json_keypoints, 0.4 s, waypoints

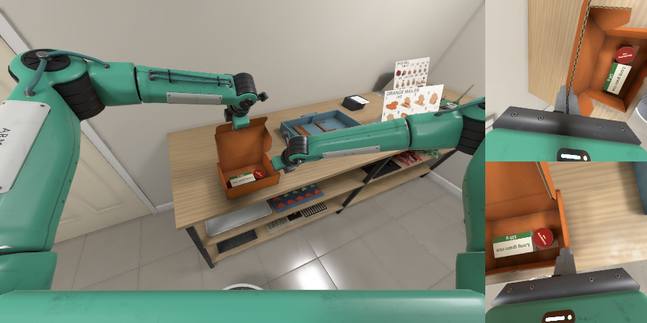R 613 -157 956, 40 14 -90, 34 -94 0, 0. L 687 32 1129, 47 17 -86, -81 -30 -50, 2. Base. Head 0 46. Camera 132 -1 1495, 70 0 -72, 0 -100 0
{"right": {"points": [564.3, -174.3, 1064.5, 609.5, -147.5, 956.1, 616.3, -166.3, 956.1]}, "left": {"points": [629.9, 11.3, 1232.3, 677.6, 28.6, 1123.0, 695.7, 35.2, 1134.2]}, "base": [0.0, 0.0, 0.000], "head": [-0.001, 0.798]}

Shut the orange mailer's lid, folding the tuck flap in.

{"right": {"points": [566.3, -174.7, 1056.7, 610.5, -148.4, 947.8, 617.3, -167.2, 947.8]}, "left": {"points": [584.6, -6.5, 1158.5, 681.3, 30.8, 1097.1, 689.6, 33.6, 1115.1]}, "base": [0.0, 0.1, 0.000]}
